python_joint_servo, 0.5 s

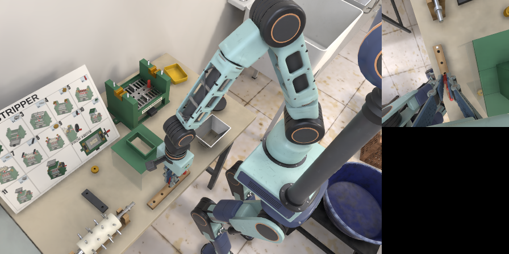R joints -33 27 23 129 -22 28 -17, 254 294 826, 0 0 -100, 100 -1 0, 11. Torso joints 319. Base. Camera -7 683 1749, 31 -52 -80, -75 -64 13
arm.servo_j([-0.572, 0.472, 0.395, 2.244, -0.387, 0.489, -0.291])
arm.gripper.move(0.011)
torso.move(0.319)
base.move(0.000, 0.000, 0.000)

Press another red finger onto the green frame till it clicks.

arm.servo_j([-0.306, 0.196, 0.539, 2.207, -0.144, 0.776, -0.623])
arm.gripper.move(0.000)
